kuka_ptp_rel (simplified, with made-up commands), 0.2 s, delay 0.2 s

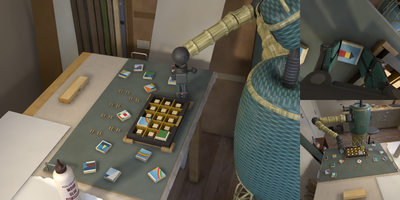R joints 119 75 48 128 -93 -75 -151, 542 -378 958, 0 0 -100, -38 93 0, 60. Torso joints 715. Base. Camera 86 961 2073, 34 -70 -63, -92 -38 -8

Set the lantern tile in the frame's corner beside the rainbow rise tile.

PTP_REL {A1 -0.04, A2 -0.09, A3 -0.03, A4 0.07, A5 -0.02, A6 0.07, A7 0.14}
GRIP(46.3)
